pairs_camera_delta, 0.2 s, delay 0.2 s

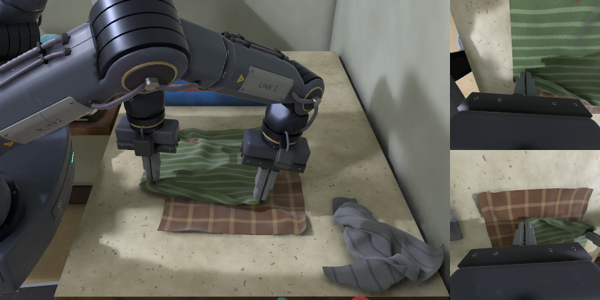R 67 78 861, -20 79 58, -98 -15 -14, 2. L -144 47 930, 0 79 61, 99 7 -9, 2. Base. Camera 611, 0 -81 -59

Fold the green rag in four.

R: position x=+0 y=+0 z=+0 grip=+1 | L: position x=-4 y=-5 z=-24 rotation rx=+7.4 ry=-1.2 rz=-1.4 grip=+2
